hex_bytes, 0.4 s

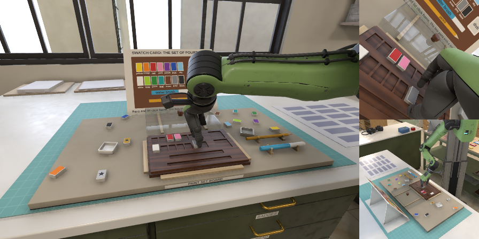R 51 269 433, 19 98 -2, -19 5 98, 22, tips 15 21 125, 15 72 125, 7 44 65, -10 41 58. Camera 337, 1 44 90, 100 -1 0

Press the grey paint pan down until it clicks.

7F275E89D8AA78B7C1C698008008008008008008008028458017FB838
